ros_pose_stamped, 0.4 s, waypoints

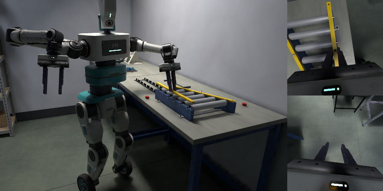R 346 -527 217, 31 -29 -91, -57 -82 7, 52. L 522 149 124, 31 -12 -94, -37 -93 0, 18. Base. Camera 1301 -924 523, -66 68 -32, 72 70 1
right_pose: {position: {x: 0.3463, y: -0.5265, z: 0.2173}, orientation: {x: 0.934, y: -0.284, z: 0.193, w: 0.098}}
right_gripper: {position: 0.0523}
left_pose: {position: {x: 0.5218, y: 0.1494, z: 0.1237}, orientation: {x: 0.967, y: -0.188, z: 0.169, w: 0.031}}
left_gripper: {position: 0.0177}
base: {forward: 0.0000, left: 0.0000, turn_left: 0.000}

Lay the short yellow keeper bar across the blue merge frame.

right_pose: {position: {x: 0.3460, y: -0.5262, z: 0.2174}, orientation: {x: 0.934, y: -0.284, z: 0.193, w: 0.097}}
left_pose: {position: {x: 0.5240, y: 0.1439, z: 0.1233}, orientation: {x: 0.967, y: -0.188, z: 0.171, w: 0.032}}
left_gripper: {position: 0.0092}
